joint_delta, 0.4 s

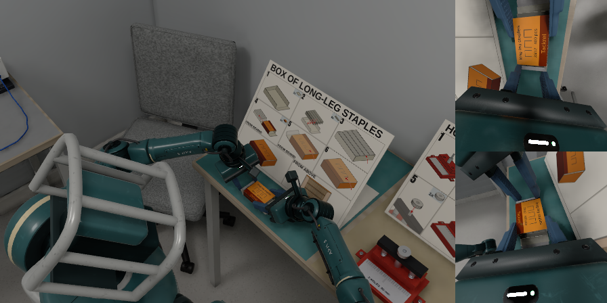R joints 72 39 -81 89 -67 41 -47, 539 -24 19, 18 81 -56, 98 -21 0, 55. L joints 70 21 -63 86 -119 91 -60, 554 53 25, 26 -16 -95, -85 43 -31, 39. Torso joints 259. Base. Camera -170 -417 1076, 55 41 -73, 60 -80 0

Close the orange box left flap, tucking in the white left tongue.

R500500500500500500500494 L505491497475512512491500 B500500500
